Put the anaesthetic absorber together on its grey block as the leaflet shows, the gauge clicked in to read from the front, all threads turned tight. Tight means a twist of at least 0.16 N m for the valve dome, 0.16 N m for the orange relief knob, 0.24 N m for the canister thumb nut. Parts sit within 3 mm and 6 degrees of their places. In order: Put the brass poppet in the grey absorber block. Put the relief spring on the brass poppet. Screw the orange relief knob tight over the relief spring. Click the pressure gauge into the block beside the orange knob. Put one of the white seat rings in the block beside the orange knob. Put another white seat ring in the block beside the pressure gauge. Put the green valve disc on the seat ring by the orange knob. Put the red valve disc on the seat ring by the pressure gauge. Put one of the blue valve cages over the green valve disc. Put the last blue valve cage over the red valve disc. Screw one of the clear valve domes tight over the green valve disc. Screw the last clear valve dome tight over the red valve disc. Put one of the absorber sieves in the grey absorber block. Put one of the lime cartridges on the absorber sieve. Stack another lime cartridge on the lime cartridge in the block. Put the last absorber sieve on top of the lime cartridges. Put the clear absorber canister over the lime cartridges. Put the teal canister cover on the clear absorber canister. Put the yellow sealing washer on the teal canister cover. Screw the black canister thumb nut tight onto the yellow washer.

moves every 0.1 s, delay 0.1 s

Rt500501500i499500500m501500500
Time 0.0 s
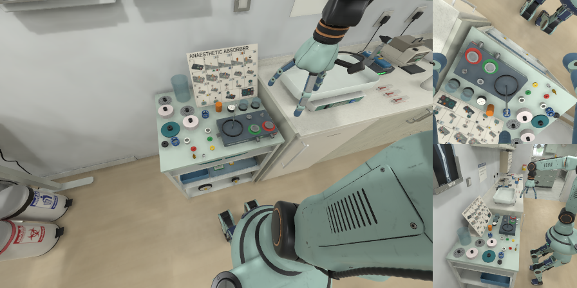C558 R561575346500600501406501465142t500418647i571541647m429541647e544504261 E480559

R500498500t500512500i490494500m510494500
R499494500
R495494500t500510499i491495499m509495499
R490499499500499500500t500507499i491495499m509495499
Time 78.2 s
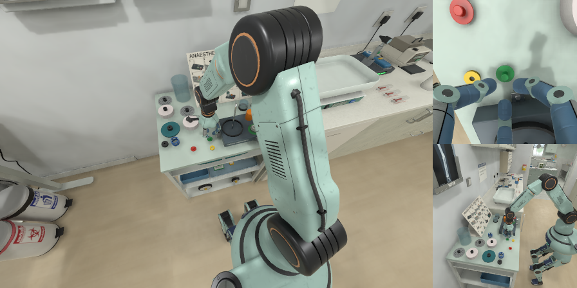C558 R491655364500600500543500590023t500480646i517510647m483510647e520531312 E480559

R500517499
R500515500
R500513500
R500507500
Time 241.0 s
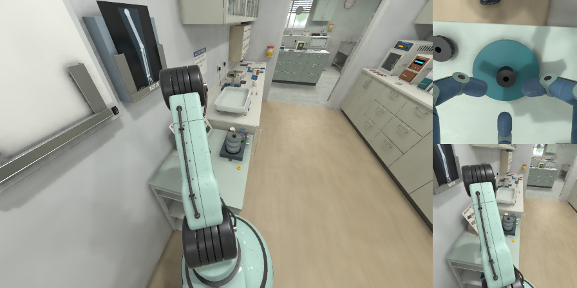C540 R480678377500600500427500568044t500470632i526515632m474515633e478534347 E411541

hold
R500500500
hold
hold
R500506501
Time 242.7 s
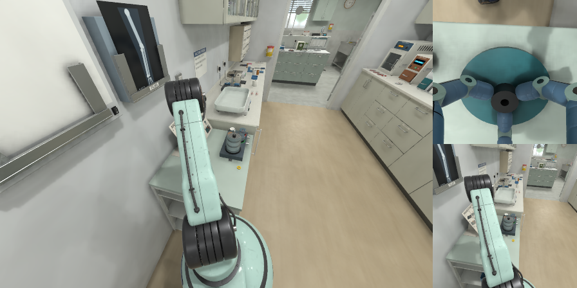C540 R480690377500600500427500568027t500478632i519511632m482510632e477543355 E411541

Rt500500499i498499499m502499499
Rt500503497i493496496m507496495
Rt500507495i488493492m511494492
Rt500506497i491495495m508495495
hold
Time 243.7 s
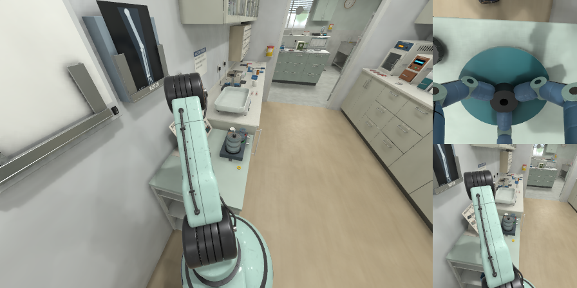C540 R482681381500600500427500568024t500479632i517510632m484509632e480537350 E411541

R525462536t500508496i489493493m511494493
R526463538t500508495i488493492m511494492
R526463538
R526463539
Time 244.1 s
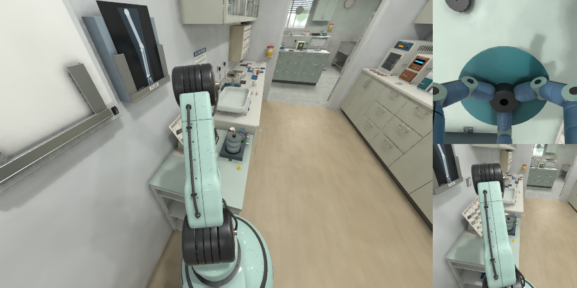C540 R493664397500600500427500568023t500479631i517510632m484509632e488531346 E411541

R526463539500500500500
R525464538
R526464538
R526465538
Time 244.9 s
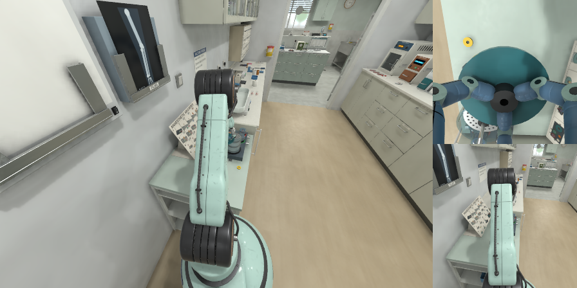C540 R517633432500600499427500568023t500479631i517510632m484509632e501538353 E411541

R531483545
R530492544
R522505533
R512515520
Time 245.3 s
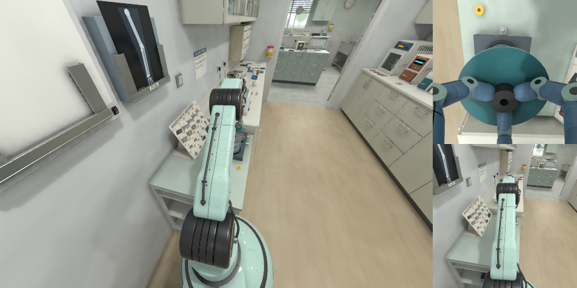C540 R529629449500600499427501569023t500479631i517510632m484509632e509557365 E411541

R505511508
R501504502
Ri489492492m511494493
hold
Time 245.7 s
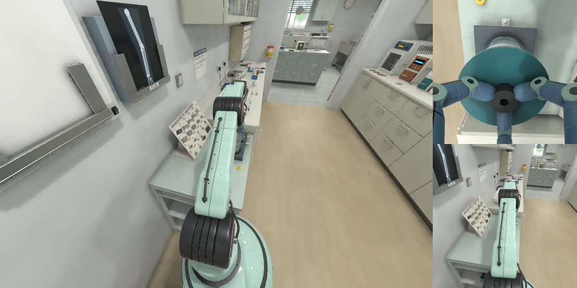C540 R530632451500600500427500569023t500479631i517510632m484509632e511561367 E411541

hold
R500502500500500501500
R501505500499500502500
R501509500
R500510500
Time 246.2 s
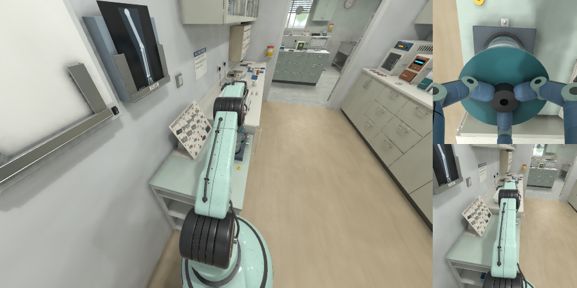C540 R530633451498600499427500569023t500479631i517510632m484509632e511563368 E411541

R500507500
hold
R500500500
hold
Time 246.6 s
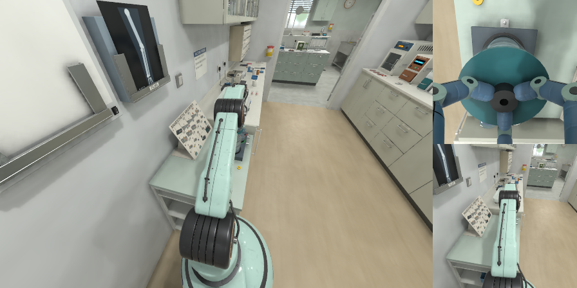C540 R530636451498600499427500569024t500479631i517509632m484509631e511563368 E411541

hold
R500501500
R500505500
R500514500
R500521500
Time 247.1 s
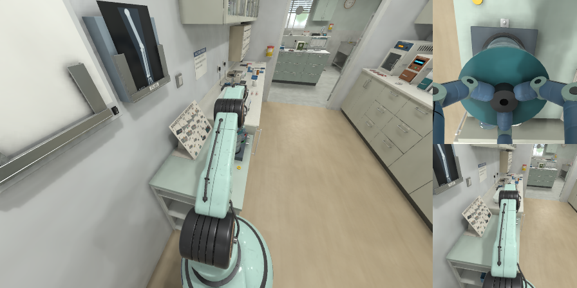C540 R530639451498600499427500569024t500479631i517509632m484509632e511564369 E411541

R500520500
R500514500501500499500
R500507500i488492491m510493494
hold
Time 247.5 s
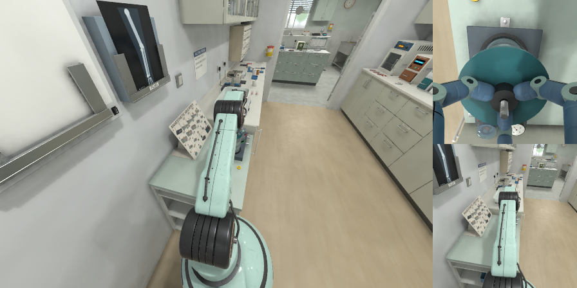C540 R530645451499600499427500569024t500479631i517509632m484509632e511565369 E411541

hold
R500501500t500504498i494496496m505496497
Rt500501500i499500500m501500500
Rt500498500i502501500m498501500
Rt500496500i504502500m497502500
Rt500496500m497502500
hold
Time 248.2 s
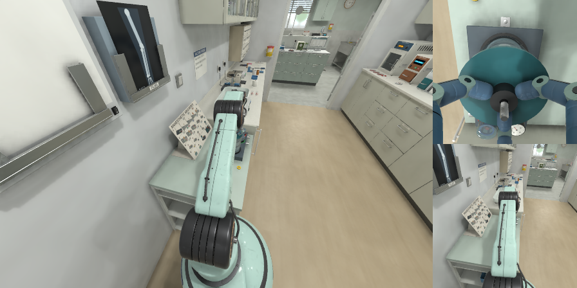C540 R530646451499600499427500569031t500475632i521511632m481511632e511565369 E411541

Rt500499500i502501500m497502500
Ri501501500
R500492500t500496501i504503501m494503501
R500479500
R502472492500504500500t500499500i501502500m498501500
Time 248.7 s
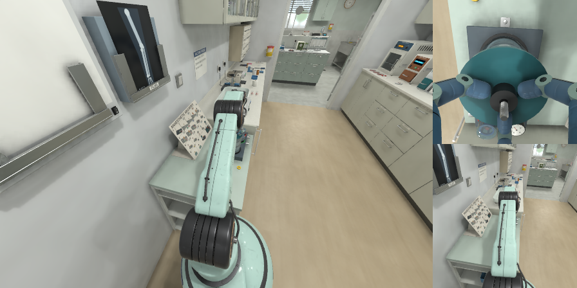C540 R530643451499600499427500569039t500472632i524513632m476513632e511563368 E411541

R505474476499511500500t500501500
R508488463500518500500m501500500
R509513455500522500500
R509532453499523499500
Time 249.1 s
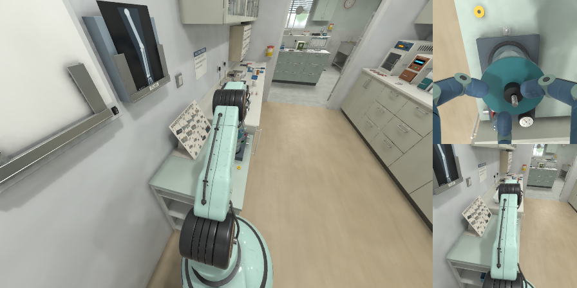C540 R533636440499600500442499582040t500472632i524514632m476514633e511546358 E411541

R509540456499522499500
R508546460500520500500
R507550466500516500500
R505553474499512499500
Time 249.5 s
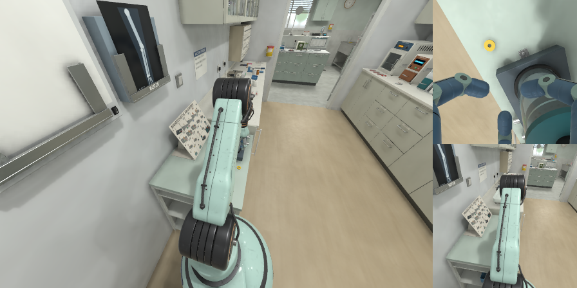C540 R537655421499600501471499596040t500472632i524514632m476514633e513542355 E411541

R503556482499509499500
R502551488500506500500
R502539494
R501525497500501500500
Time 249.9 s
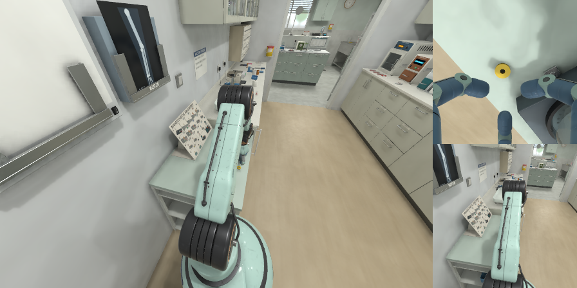C540 R538678413500600500483500599040t500472632i524514632m476514633e516552361 E411541

hold
hold
R500500500
hold
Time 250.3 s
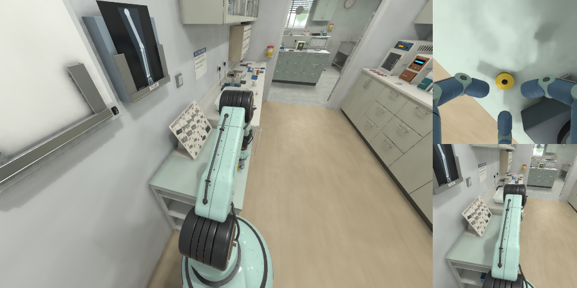C540 R538682413500600500483500599040t500472632i524514632m476514633e516553362 E411541

R500504501
R500511501
R500516500
R500516500
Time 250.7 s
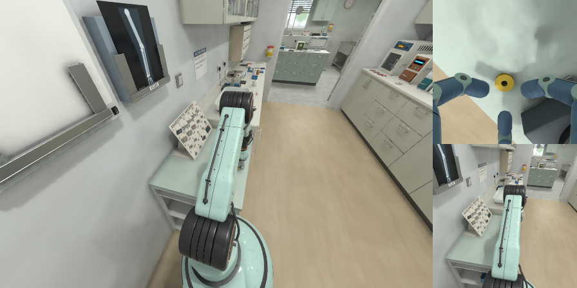C540 R538686413500600500483500599040t500472632i524514632m476514633e517556364 E411541

R500514501
R500514500
R500510500
hold
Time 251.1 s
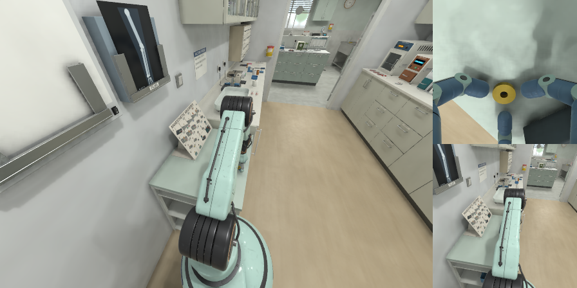C540 R538692414500600500483500599040t500472632i524514632m476514633e518560366 E411541

hold
Rt500505500i496497500m504498500
hold
Rt500504500m504498500
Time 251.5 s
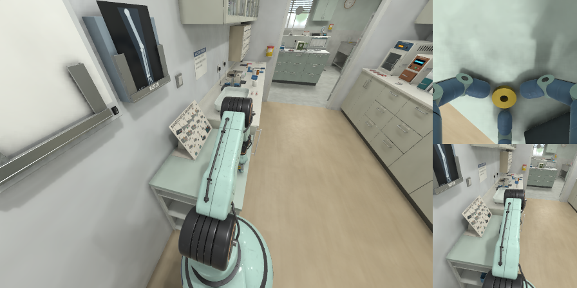C540 R538692414500600500483500599033t500476632i521513632m479512632e518560366 E411541

Rt500503500i496498500m504498500
Rt500503500i496498500m504498500
Rt500503500i496498500m504497500
Rt500503500i496498500m504497500
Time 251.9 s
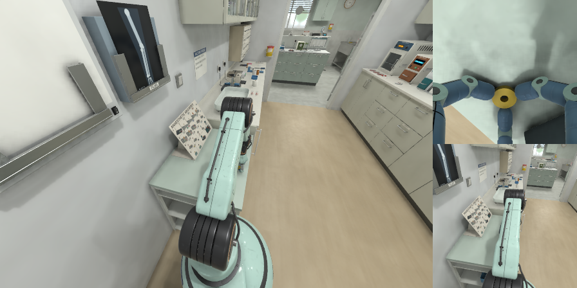C540 R538692414500600500483500599025t500479633i517510632m483510633e518560366 E411541

Rt500501500i499499500m500499500
Rt500504497i493495495m508496495
Rt500510492i485491488m515492488
Rt500515490i480488483m521489483
Ri480489484m519489484
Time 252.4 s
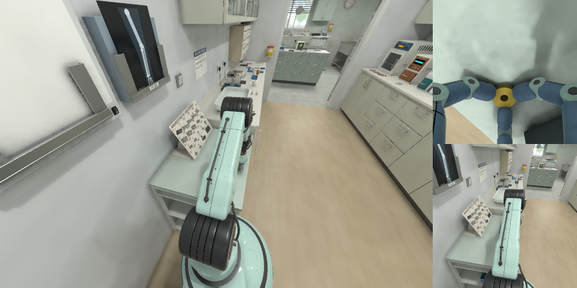C540 R538692414500600500483500599022t500480632i516509632m485509632e518560366 E411541

Rt500511493i484491488m515491489
Rt500510494i485492490m513492491
hold
R500499500
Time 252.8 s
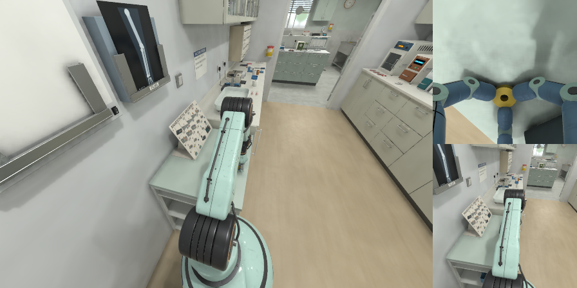C540 R538692414500600500483500599021t500480632i516509632m485509632e518560366 E411541

R500494500
R500485500
R500473500
R500462501
